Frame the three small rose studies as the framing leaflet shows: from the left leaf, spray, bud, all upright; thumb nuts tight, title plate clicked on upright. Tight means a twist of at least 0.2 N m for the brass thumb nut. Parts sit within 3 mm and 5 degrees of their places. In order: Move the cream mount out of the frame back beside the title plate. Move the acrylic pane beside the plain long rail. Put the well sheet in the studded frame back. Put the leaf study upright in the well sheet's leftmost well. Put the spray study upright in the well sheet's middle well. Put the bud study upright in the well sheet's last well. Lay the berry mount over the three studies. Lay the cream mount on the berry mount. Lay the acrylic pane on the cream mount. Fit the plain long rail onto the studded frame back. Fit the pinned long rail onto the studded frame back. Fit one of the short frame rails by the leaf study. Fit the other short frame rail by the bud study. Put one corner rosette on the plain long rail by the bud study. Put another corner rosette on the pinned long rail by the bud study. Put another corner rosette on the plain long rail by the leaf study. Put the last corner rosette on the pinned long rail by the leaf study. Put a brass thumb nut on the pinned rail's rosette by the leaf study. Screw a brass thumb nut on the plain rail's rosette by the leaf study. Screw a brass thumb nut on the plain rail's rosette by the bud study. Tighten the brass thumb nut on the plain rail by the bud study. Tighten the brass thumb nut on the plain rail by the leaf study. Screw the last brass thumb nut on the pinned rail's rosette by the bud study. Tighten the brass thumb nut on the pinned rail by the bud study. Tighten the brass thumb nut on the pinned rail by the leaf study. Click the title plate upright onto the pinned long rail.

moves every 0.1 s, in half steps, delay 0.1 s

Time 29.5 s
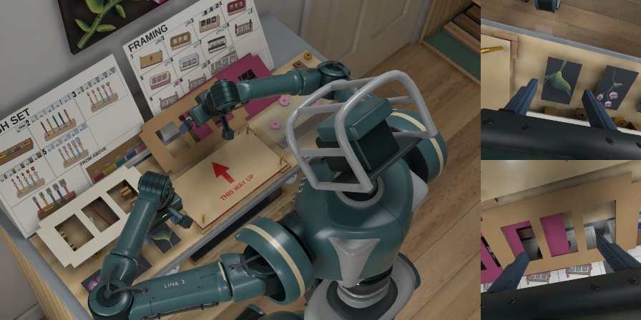C557 R482877530469589533425499434110e567843537 L461889450500600501426501433073e446826376

hold
R495520506 L500518503
R489540512 L500536503
R488548513 L500534500
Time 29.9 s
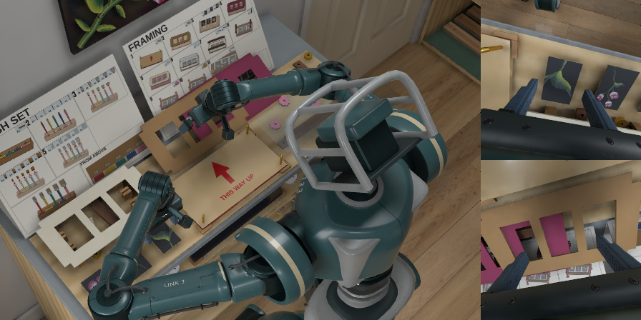C557 R481880531469589533425499434110e567845537 L461892450500600501426500433073e446827376

R489544512 L500520500
R492532509 L500510500
R493522507
L500500500
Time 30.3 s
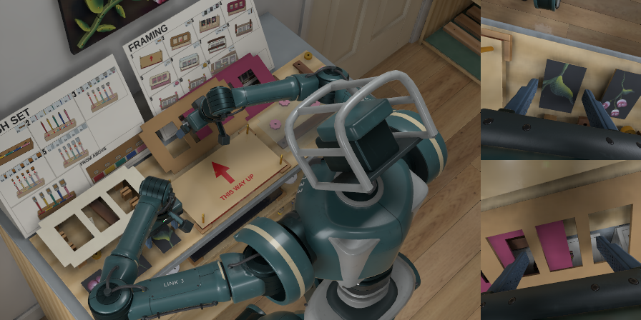C557 R479888533469589533425499434110e567848536 L461896450500600501426501433073e446828377

R499504501
R500500500
hold
L500500500499500501473
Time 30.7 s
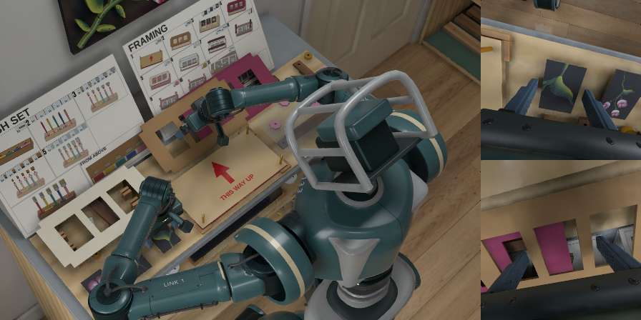C557 R479889533469589533425499434110e567848536 L461896450500600501426501433073e446828377

hold
L500500500500500500500
hold
hold
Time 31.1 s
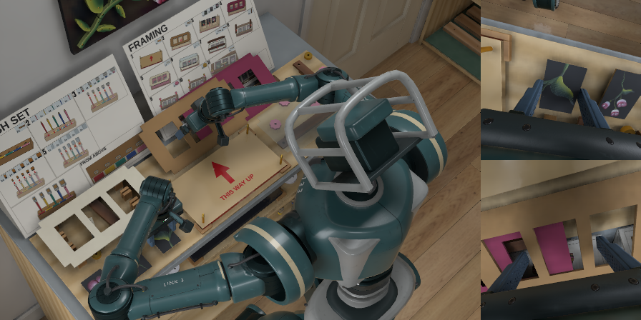C557 R479889533469589533425499434110e567848536 L461896450500600500426500433057e446828377

hold
R500500500500500500475
hold
hold
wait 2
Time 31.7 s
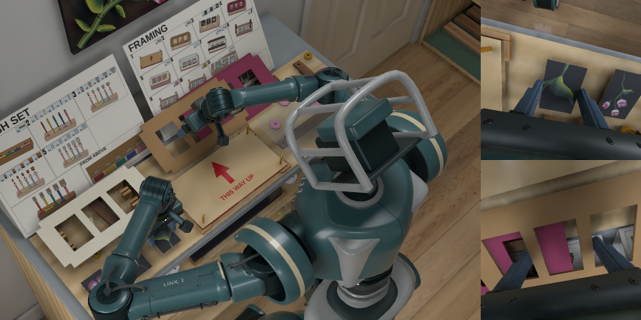C557 R479889533469589533425499434097e567848536 L461896450500600500426500433057e446828377

hold
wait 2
R500466500
R501432499
R508418488499500499500
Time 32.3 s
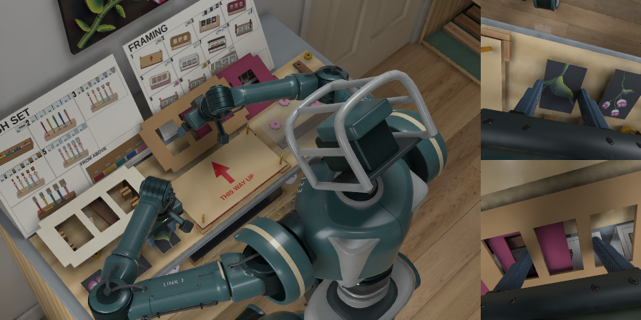C557 R479882533469589533425499434097e566844536 L461896450500600500426500433057e446828377

R516430474496500496500e492474503
R529452450488500489500e489486498
R540478429479500481500
R548492417476500478500e490480499
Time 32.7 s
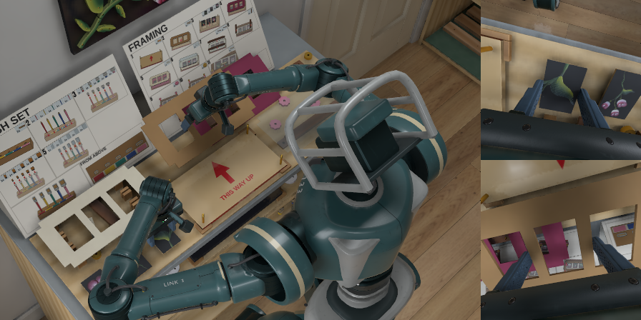C557 R485871523476594525425499434097e564841536 L461896450500600500426500433057e446829377

R551500414476500478500e495462506
R554502414476500478500e496454507
R553504415476500478500e497456506
R547512421478500480500e497462503
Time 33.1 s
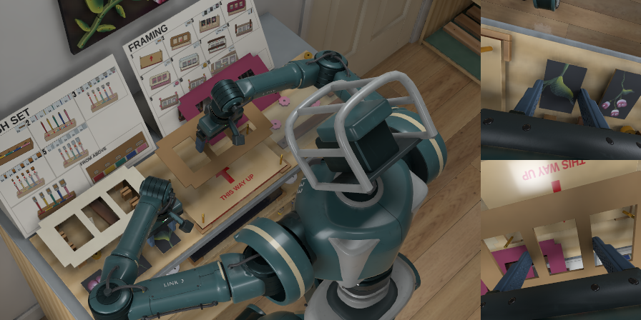C557 R496871505491599509425499434097e563832538 L461896450500600500426500433057e446829377

R539526433481500483500e496486499
R525544458488500489500e496510496
R510554483
R503538497
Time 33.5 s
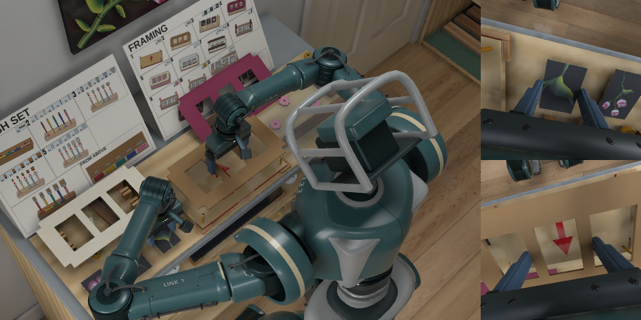C557 R501879495499600500425499434097e563832537 L461896450500600500426500433057e446829377

R500514500
hold
hold
R499504501
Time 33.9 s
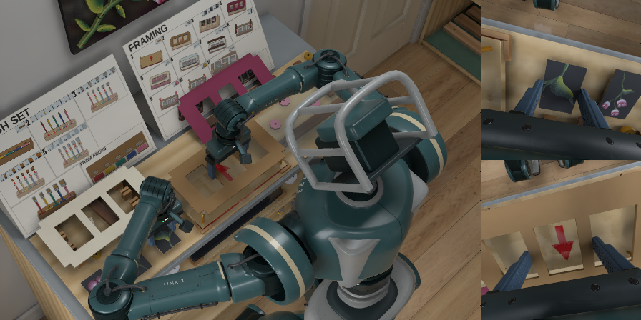C557 R501881495499600500425499434097e563833537 L461896450500600500426500433057e446829377

R497510500
R497514500
R499512499499500499500
R500512500
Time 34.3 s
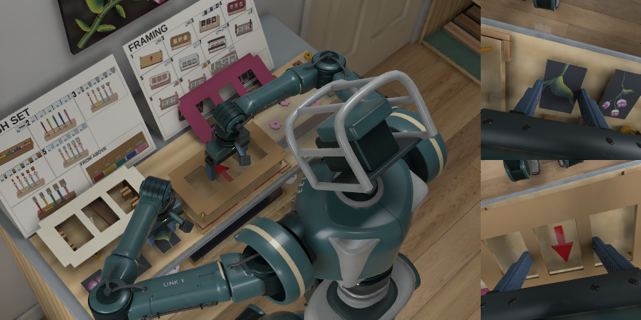C557 R501884495499600499425499434097e563834537 L461896450500600500426500433057e446829377

R500510500
R500506500
hold
hold
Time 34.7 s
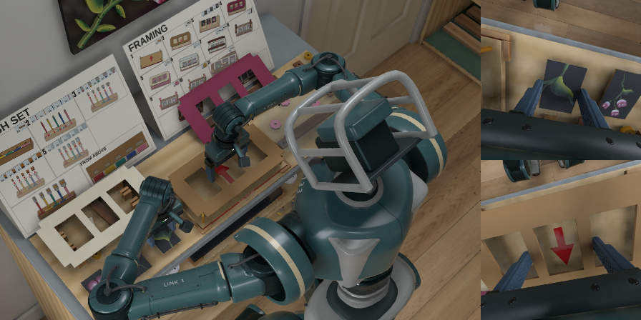C557 R501885495499600499425499434097e563835537 L461896450500600500426500433057e446829377

R501502501500500497500
R503504500500500494500
R501506499
R501504499
R499504501
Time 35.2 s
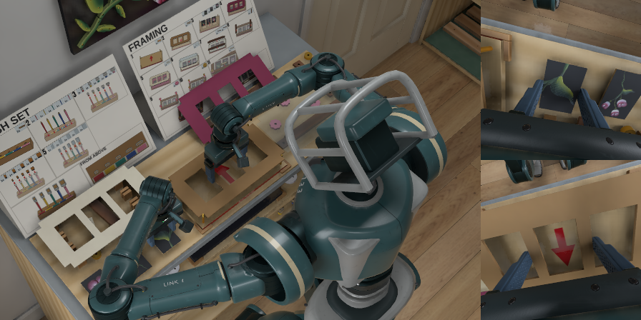C557 R501886495502600499425501434097e562836536 L461896450500600500426500433057e446829377

R497502503
R497502503
R500504500
R500504497
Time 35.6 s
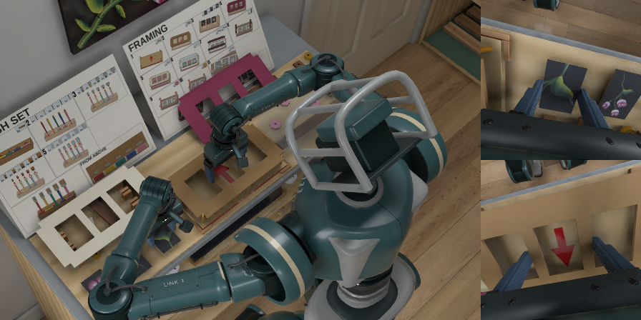C557 R500887496502600499425501434097e562836536 L461896450500600500426500433057e446829377

R500502494
R500502494
R500504497
R497504500
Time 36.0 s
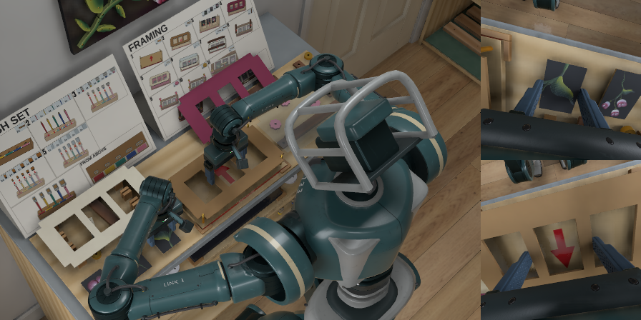C557 R501888495502600499425501434097e562836536 L461896450500600500426500433057e446829377

R496504502
hold
R500504500
R500504500500500503500
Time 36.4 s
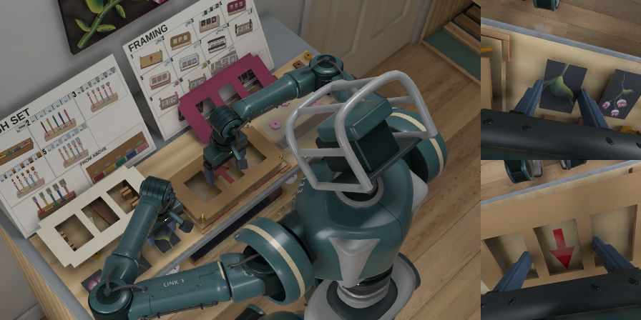C557 R500888495502600499425501434097e562837536 L461896450500600500426500433057e446829377

R503502500500500506500
R503498500500500506500
hold
hold
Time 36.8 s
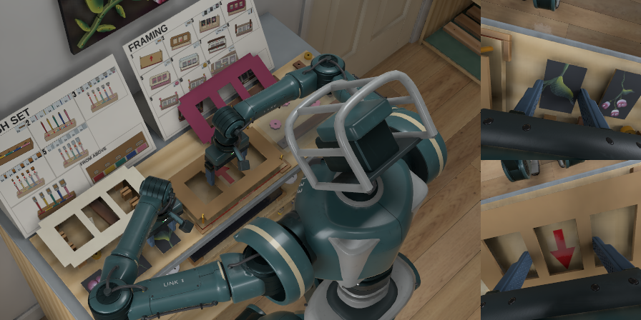C557 R501889495499600499425498434097e564837537 L461896450500600500426500433057e446829377

hold
R499518499
R499534499
R500530500
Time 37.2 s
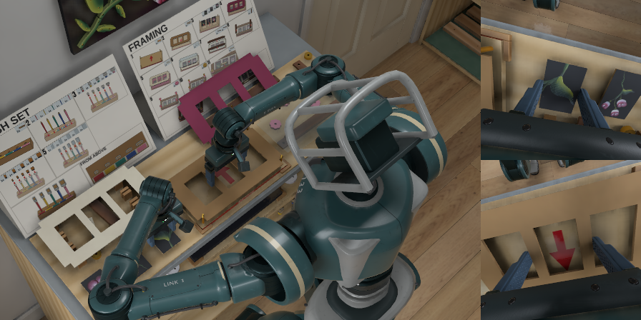C557 R500892495499600499425499434097e564839536 L461896450500600500426500433057e446829377

R500516500
R500506500
hold
hold
R500500500499500501510 L500466500
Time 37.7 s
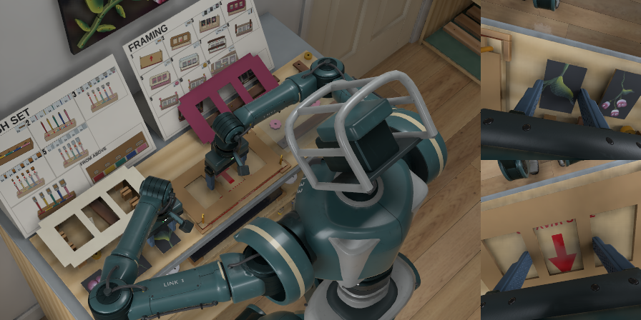C557 R500894495499600499425499434097e564840536 L461896450500600500426500433057e446829377

L503434503
R500502500500500500500 L512422511e495468512
R503498503 L521432524
R512474516 L538454548
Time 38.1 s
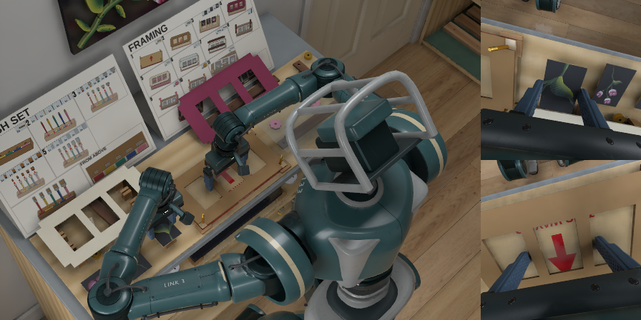C557 R500894495499600499425499434107e564840536 L463883451499600501426500433057e445823379

R526450534 L553478567
R545452557 L560494576
R557468574 L560500576
R563478582 L560500576
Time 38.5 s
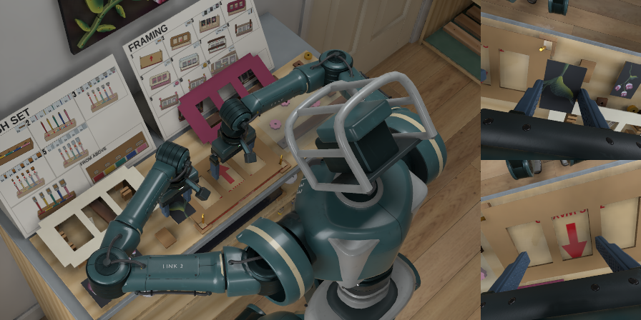C557 R507886504498600499425498434107e575835543 L474879466500600500426499433057e443823400

R564478585 L557504574
R564478585 L548522560
R563478582 L535542542
R563478582 L517556523
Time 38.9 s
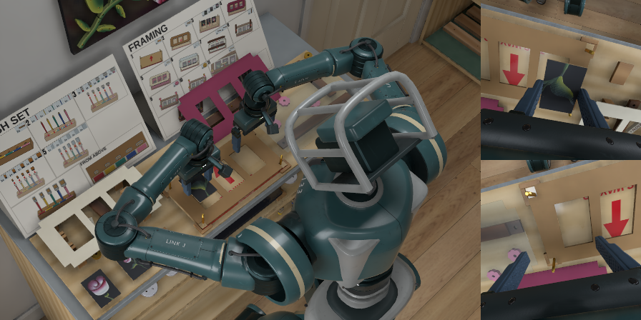C557 R521881522498600499425498434107e594832549 L485882480500600500426499433057e446825417

R563478582 L506558508
R563478582 L500538500
R562476583
R562478583
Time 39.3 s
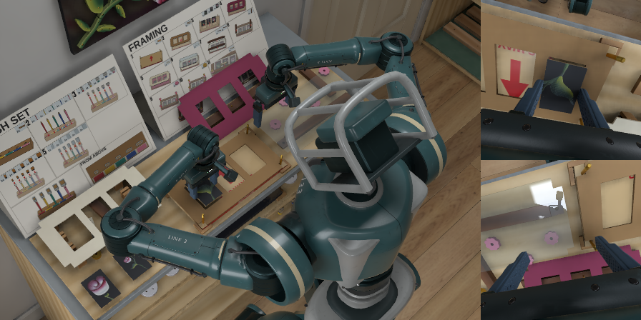C557 R535876540498600499425498434107e612829550 L487891482500600500426500433057e447829418

R565478583
R563478582
R560480576500500497500
R538488548
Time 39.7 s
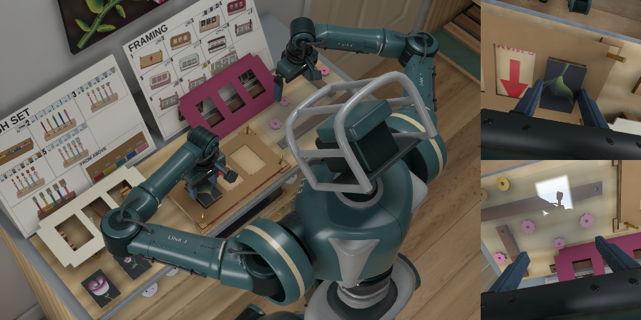C557 R549871558498600499425498434107e624827548 L487891481500600500426500433057e447829418

R511494518
hold
R499500499
L500502500
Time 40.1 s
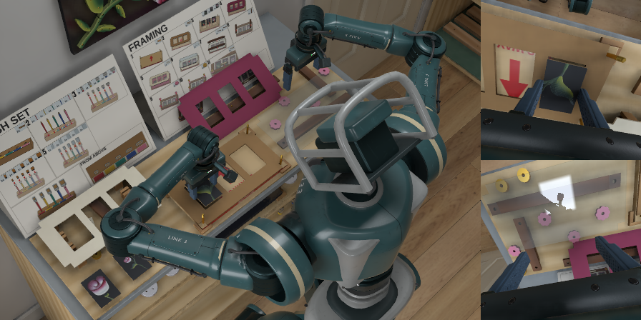C557 R552870562499600499425499433107e625827548 L487891481500600500426500433057e447829418

L500510500501500501500
L499516499
L499514499
L500510500
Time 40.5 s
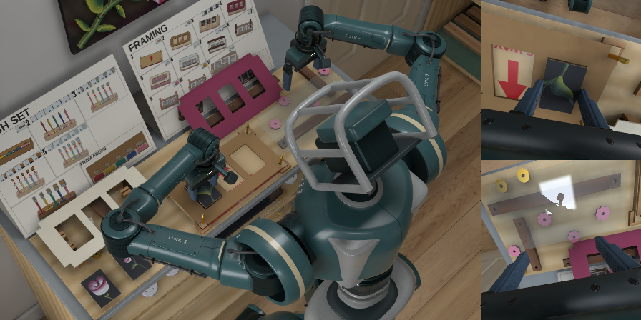C557 R552870562499600499425499434107e625827548 L487893481499600501426500433057e447830417

hold
hold
hold
L500500500500500500510
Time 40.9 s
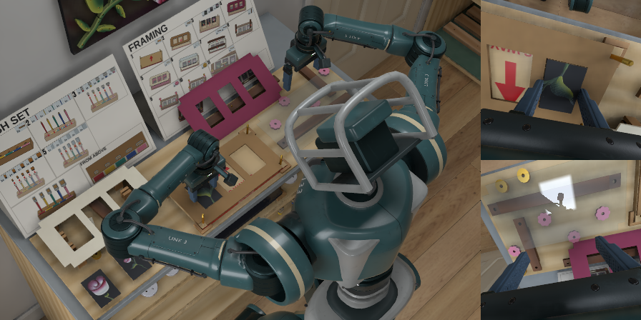C557 R552870562499600499425499434107e625827548 L487894481499600501426500433057e447831417

L500500500500500500508
hold
hold
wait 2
L490490488500500500507
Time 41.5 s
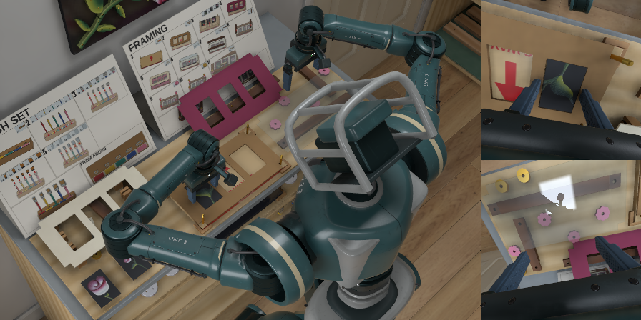C557 R552870562499600499425499434107e625827548 L487894481499600501426500433065e447831417

L472472469
L454470447e484472431
L441484431e484478407
L435498420
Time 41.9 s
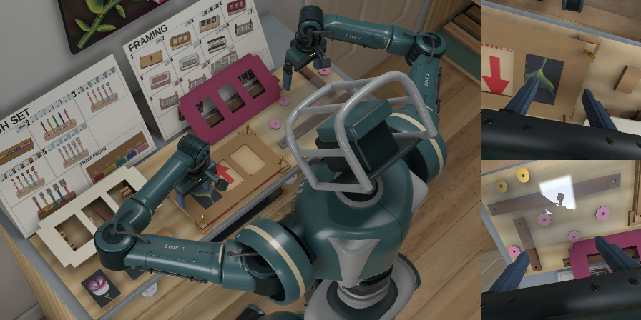C557 R552870562499600499425499434107e625826548 L478889471499600501426500433072e444826404

L431502416
L430500417
L431500418
L431500418
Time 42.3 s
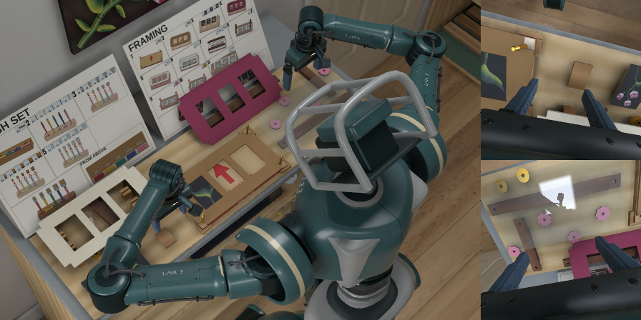C557 R552870562499600499425499434107e625826548 L463890453499600501426500433072e445826380

L431500418
L430500417499500499500
L430500417
L446500435
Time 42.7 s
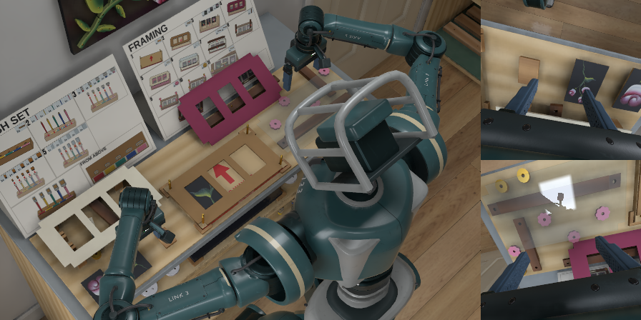C557 R552870562499600499425499434107e625826548 L447890435500600501426501433072e452825360

L474500469
hold
hold
hold
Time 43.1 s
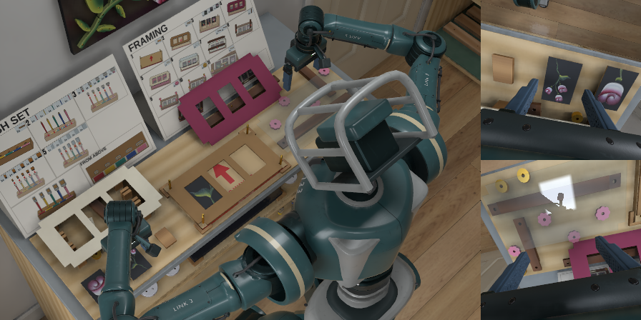C557 R552870562499600499425499434107e625826548 L444890431500600501426501433072e454824357

R500500500 L501520501
L500536503
L499534501
L500520500
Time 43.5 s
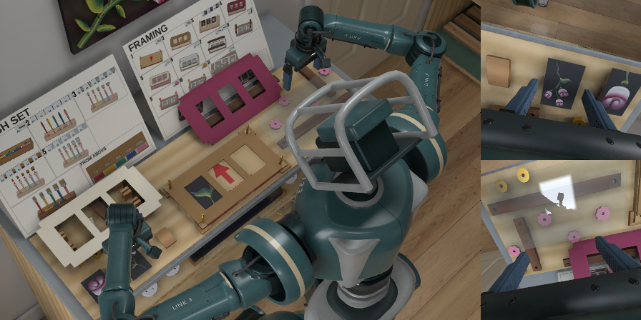C557 R552870562499600499425499434107e625826548 L444895432500600501426500433072e453826358

L500508500
hold
hold
L500500500500500500473
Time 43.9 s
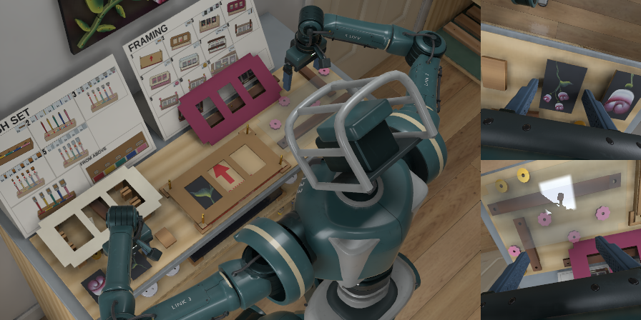C557 R552870562499600499425499434107e625826548 L444896432500600501426500433072e453826358

hold
hold
hold
hold
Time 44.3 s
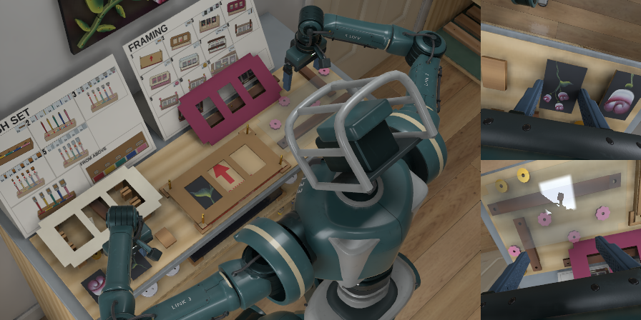C557 R552870562499600499425499434107e625826548 L444896432500600501426500433057e453826358

hold
L500462500
L503426503
L519418517
L536432538e482486532
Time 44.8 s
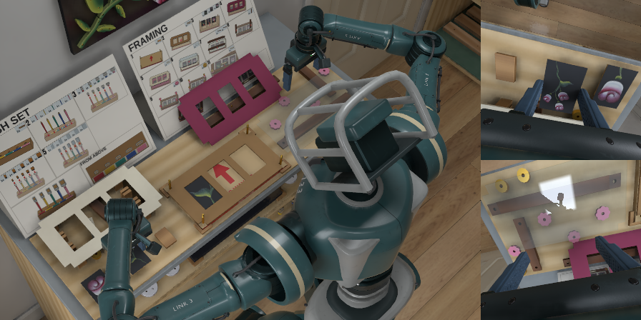C557 R552870562499600499425499434107e625826548 L446884433500600501426500433057e453824358

L554460560e470488557
L567486575e464492578
L573500580e466500591
L572500582e471500598
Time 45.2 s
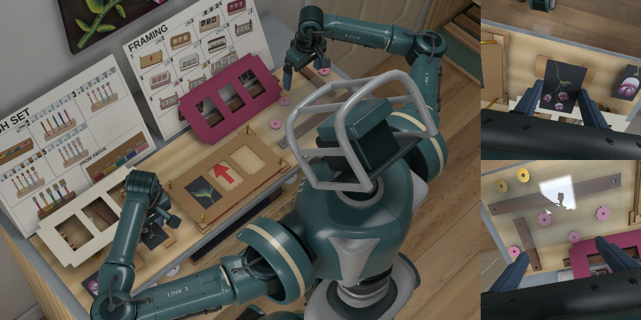C557 R552870562499600499425499434107e625826548 L459879448500600500426500433057e447822373

L572500582e479500603
L573500583e485498608
L573500583e495500609
L572500582e502500610
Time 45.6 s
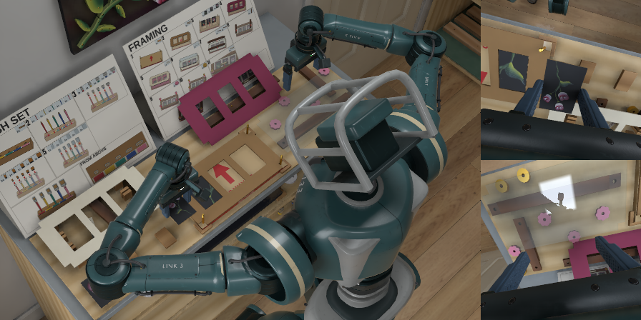C557 R552870562499600499425499434107e625826548 L475879466500600500426500433057e443822397

L573500580e512496611
L573500580
L573500580
L570502580
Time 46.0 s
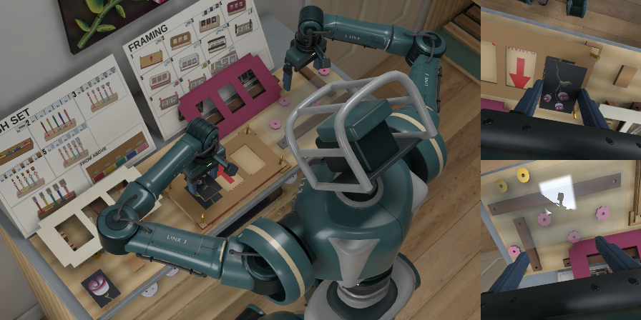C557 R552870562499600499425499434107e625826548 L490879483500600500426500433057e447822421

L563518571
L549536556
L527556530
L508562510
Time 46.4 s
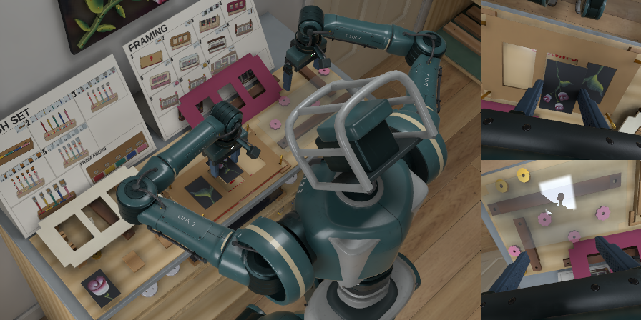C557 R552870562499600499425499434107e625826548 L501886495500600500426500433057e454826436

L500542500
hold
L500500500
hold
L499502501
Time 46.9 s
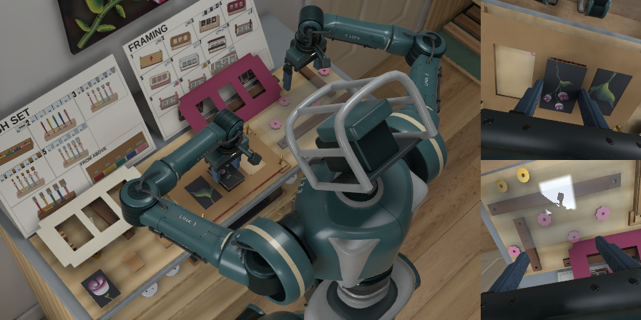C557 R552870562499600499425499434107e625826548 L501891495500600501426500433057e454829436

L499508501
L500514500501500501500
L500514500
L500510497
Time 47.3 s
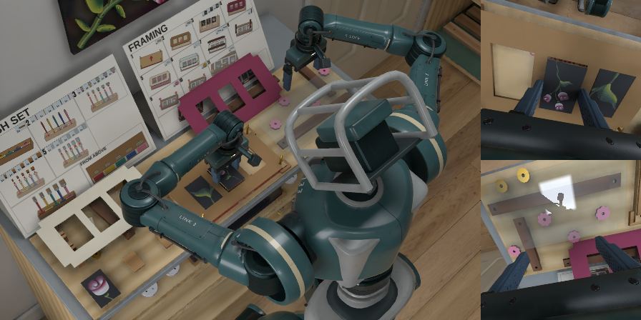C557 R552870562499600499425499434107e625826548 L501894495499600501426500433057e455830436

hold
L500502500
hold
hold
L500500500500500500510
L500500500500500500508
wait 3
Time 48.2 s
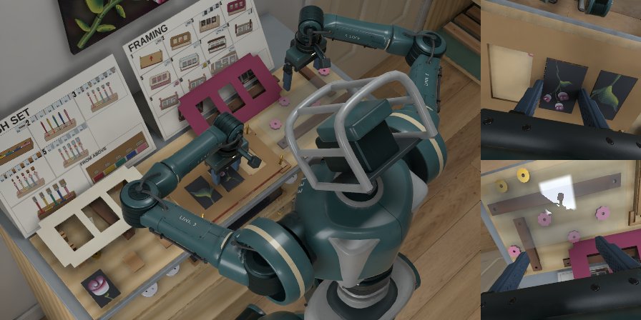C557 R552870562499600499425499434107e625826548 L501894495499600501426500433057e455830435

hold
hold
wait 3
L499494499500498500535
L495466493
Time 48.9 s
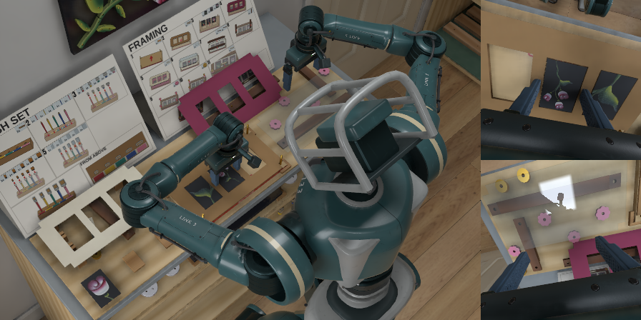C557 R552870562499600499425499434107e625826548 L501894495499600501426500433065e455830435

L485440484500492500500
L463450458500478500500
L440478435500464500500
L430496423500456500500
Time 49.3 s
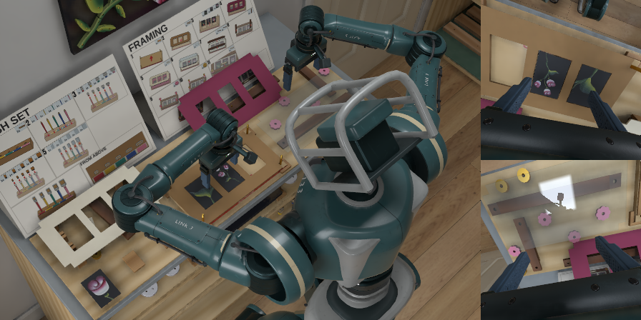C557 R552870562499600499425499434107e625826548 L493885486499600501437500422100e449825425

L430500423499456499500
L430502423499456499500
L428500421500456500500e484490393
L430500420500456500500
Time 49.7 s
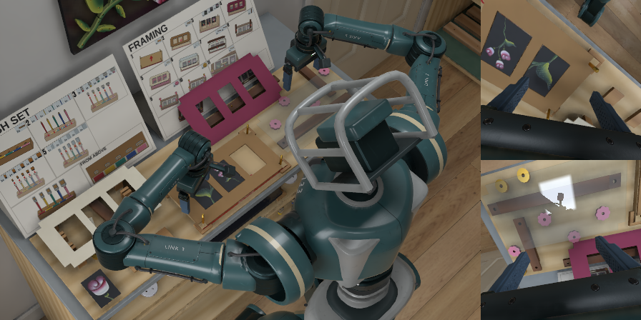C557 R552870562499600499425499434107e625826548 L478885470499600501466501406100e444825402

L430500423499458499500
L430500423499458499500
L428500421499456499500
L430500420500456500500
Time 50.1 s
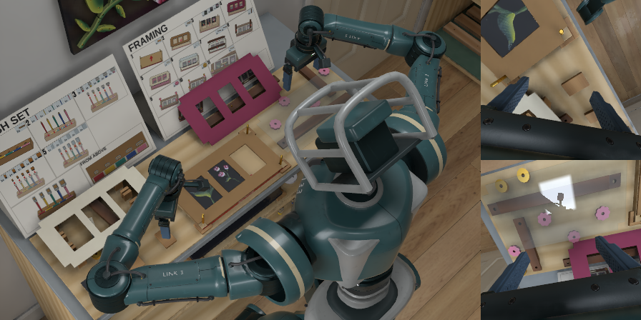C557 R552870562499600499425499434107e625827548 L463885453500600501498501400100e445824379

L431500421500456500500
L430500423499458501500
L428500424497458500500
L430500423499456499500
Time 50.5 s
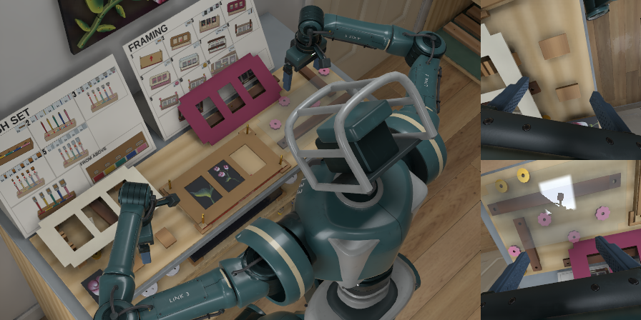C557 R552870562499600499425499434107e625827548 L447885436500600501530501405100e452824361

L430500423500456500500
L428500421500458500500
L431504424500458500500
L445520439500466500500
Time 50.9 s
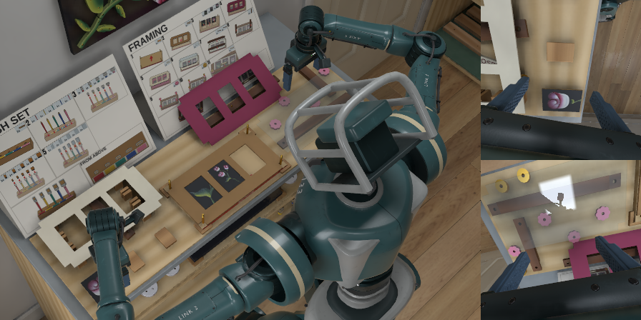C557 R552870562499600499425499434107e625827548 L432885419500600501559500419100e459824349

L461532459500478500500
L481526480499488501500
hold
hold
